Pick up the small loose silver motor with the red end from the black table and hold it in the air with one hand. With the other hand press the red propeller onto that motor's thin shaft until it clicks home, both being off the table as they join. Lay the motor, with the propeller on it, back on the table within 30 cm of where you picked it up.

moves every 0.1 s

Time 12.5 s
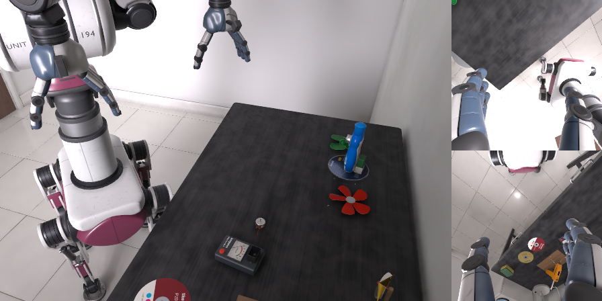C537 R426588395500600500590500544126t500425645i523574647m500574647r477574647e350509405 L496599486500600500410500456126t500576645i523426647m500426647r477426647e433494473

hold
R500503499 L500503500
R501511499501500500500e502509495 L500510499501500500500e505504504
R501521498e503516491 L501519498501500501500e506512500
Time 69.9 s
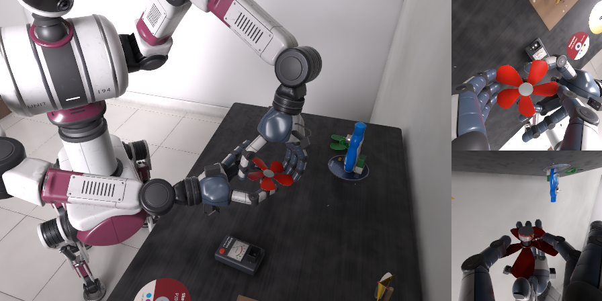C537 R521627389597501526474500597054t500464644i523600631m500535646r477600631e387610379 L523623389481597484410476464098t500562645i523444646m500446647r477444646e479537448

Ri500501499r500501499
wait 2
R500503501
R498507502
R491508502
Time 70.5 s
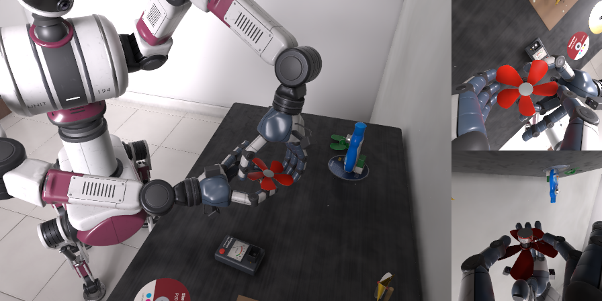C537 R521628389597501526474500597054t500463644i523602629m500535646r477602629e387611379 L523623389480597484410476464098t500562645i523444646m500446647r477444646e479537448

R481507500 L501500500
R468504494 L506500501
R457502490e455511476 L513500504
R452500488 L522501507500500499500
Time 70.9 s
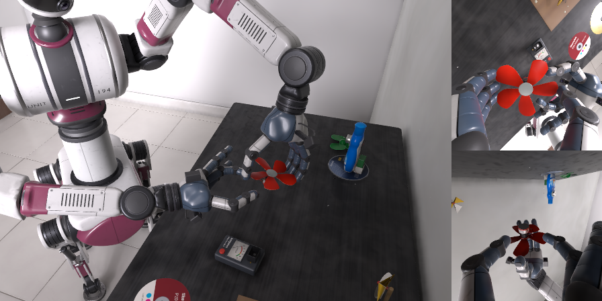C537 R508630387597501526474500597055t500463644i523602629m500536646r477602629e373616372 L526623390480597484410476464098t500562645i523444646m500446647r477444646e481538448

R451499487 L529503509500500497500
R452499488 L532509509500500495500
R455499489 L530517509500500494500
R466500491 L524526507500500493500
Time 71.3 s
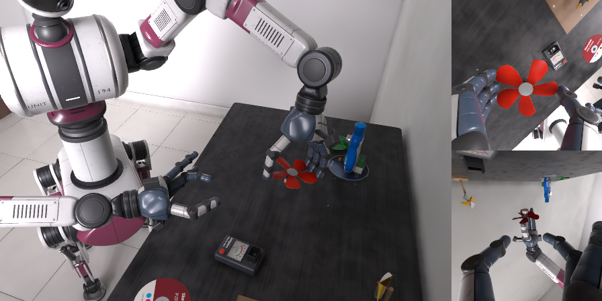C537 R488630382597501525475500597055t500463644i523602629m500536646r477602629e353617364 L538627394486598484409481464098t500562645i523444646m500446647r477444646e487543449

R477500494 L518533505500500493500
R488499497 L510537503500500493500
L505539502500500493500
L503539501500499493500
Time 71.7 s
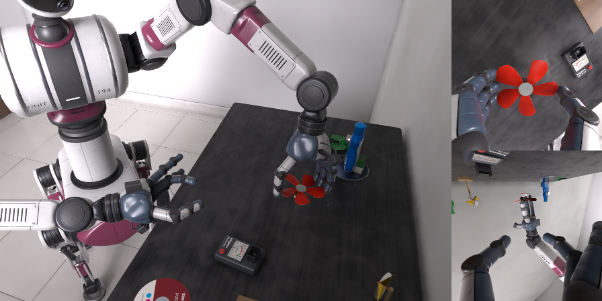C537 R482630380597501526474500597055t500463644i523602629m500536646r477602629e347616363 L544642396496599484407490464098t500562645i523444646m500446647r477444646e489547446

L503538501500499493500
L503535501
L503529501
L503521501
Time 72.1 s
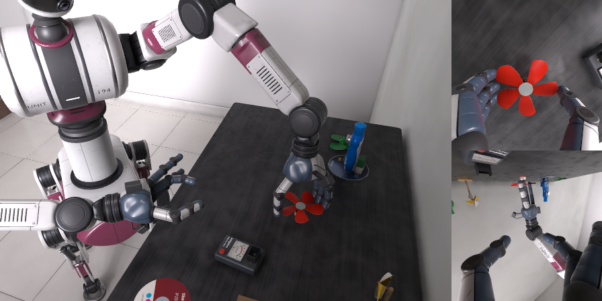C537 R482630380597501526474500597055t500463644i523602629m500536646r477602629e347616363 L545656396502599485407496464098t500562645i523444646m500446647r477444646e491554442

L501515500
L500507500
hold
hold
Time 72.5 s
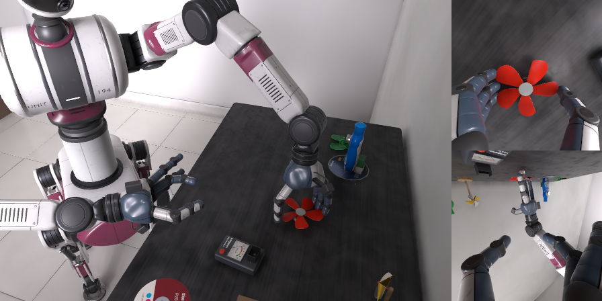C537 R482630380597501526474500597055t500463644i523602629m500536646r477602629e347616363 L546661396502599484407496463098t500562645i523444646m500446647r477444646e492556442

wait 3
L500500500
hold
hold
L500501500
L500503500
L500503500
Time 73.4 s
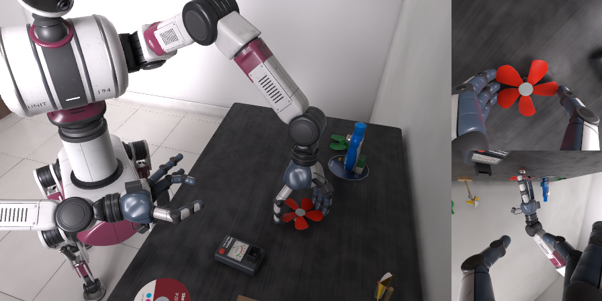C537 R482630380597501526474500597055t500463644i523602629m500536646r477602629e347616363 L546662396502599484407496463098t500562645i523444646m500446647r477444646e493556442

L500503500
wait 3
Lt500498500i500502500r500501500
Lt500501500i500500501r500500501
Lt500502500i500498500m500498500r500498500
Lt500503500i500497500m500497500r500497500
Lt500504500i500496500m500495500r500496500
Lt500507500i500491500m500489500r500490500
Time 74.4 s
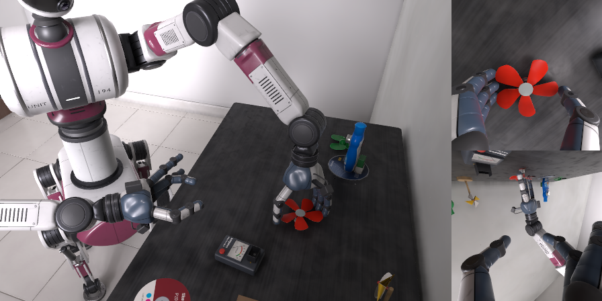C537 R482630380597501526474500597055t500463644i523602629m500536646r477602629e347616363 L546662396502599484407496463104t500565645i523441647m500443647r477441647e493557442

Li500490500m500488500r500490500
Li500493500
Lt500501500
hold
hold
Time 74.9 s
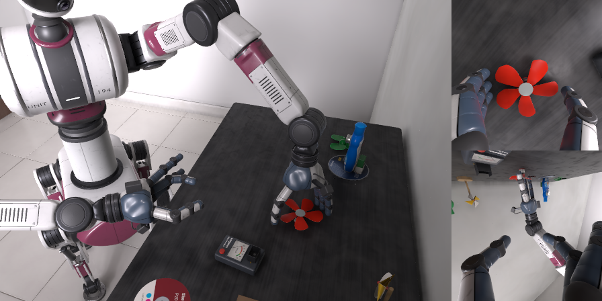C537 R482630380597501526474500597055t500463644i523602629m500536646r477602629e347616363 L546662396502599484407496463122t500571645i523431647m500431647r477431647e493557442

hold
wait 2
L500493500
L500483500
L500470500
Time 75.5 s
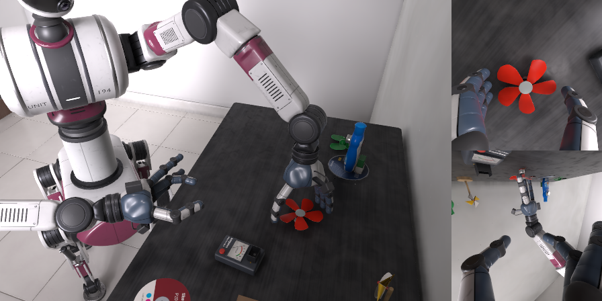C537 R482630380597501526474500597055t500463644i523602629m500536646r477602629e347616363 L546659396502599484407496464122t500571645i523431647m500431647r477431647e492555442

L500462500
L500456500
L500456500
L500464500
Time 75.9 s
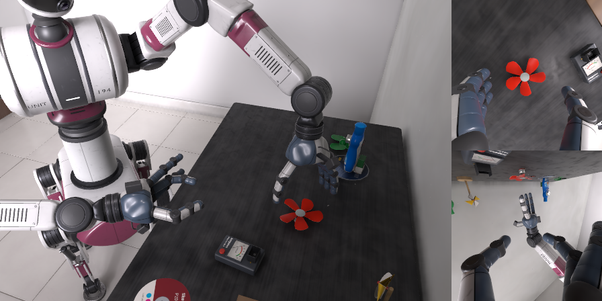C537 R482630380597501526474500597055t500463644i523602629m500536646r477602629e347616363 L546641396502599484407496463122t500571645i523431647m500431647r477431647e487546446

L500476500
L500488500
hold
R500500500
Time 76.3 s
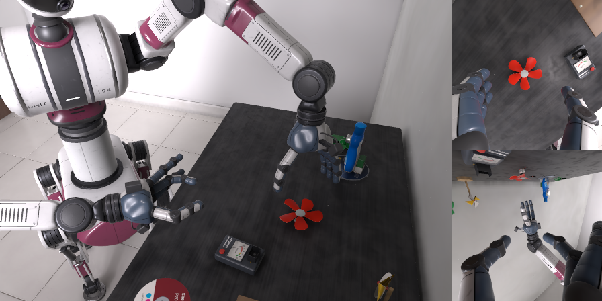C537 R482630380597501526474500597055t500463644i523602629m500536646r477602629e347616363 L546635396502599484407496463122t500571645i523431647m500431647r477431647e486543447

hold
hold
hold
hold
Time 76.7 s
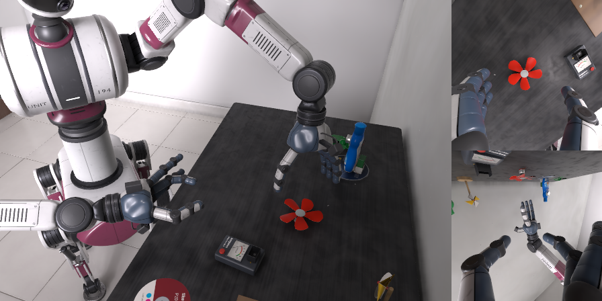C537 R482630380597501526474500597055t500463644i523602629m500536646r477602629e347616363 L546635396502599484407496463122t500571645i523431647m500431647r477431647e486543447

hold
hold
hold
hold
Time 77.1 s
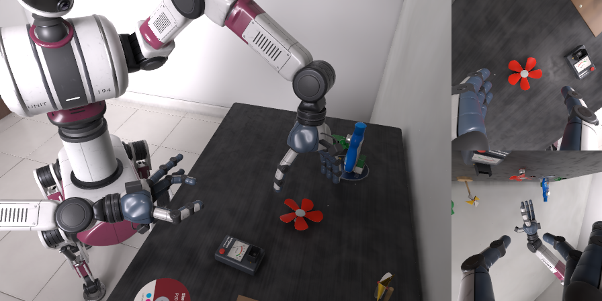C537 R482630380597501526474500597055t500463644i523602629m500536646r477602629e347616363 L546635396502599484407496463122t500571645i523431647m500431647r477431647e486543447

done
